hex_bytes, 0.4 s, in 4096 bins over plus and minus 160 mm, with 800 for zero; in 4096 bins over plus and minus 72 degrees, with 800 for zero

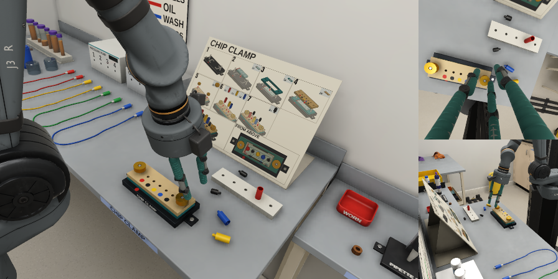R 2 420 437, 21 96 19, 92 -26 29, 42. Base. Camera 502, 6 57 82, 100 -10 0

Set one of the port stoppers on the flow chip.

83383C81079F83669AACE800800800
